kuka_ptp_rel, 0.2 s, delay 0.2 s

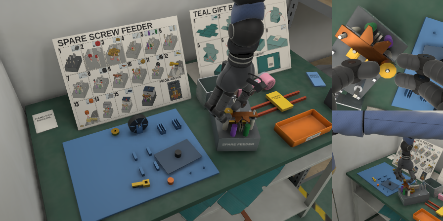R joints 83 60 -109 117 -69 -14 63, 587 -367 136, -1 0 -100, 13 99 0, 21, tips 0 -22 159, 15 21 160, -15 21 160. Torso joints 899. Base. Camera 268 198 734, 52 -51 -69, -69 -72 0

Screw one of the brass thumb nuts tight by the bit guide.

PTP_REL {A1 0.48, A2 -0.20, A3 -0.76, A4 -0.03, A5 0.20, A6 0.15, A7 -21.27}
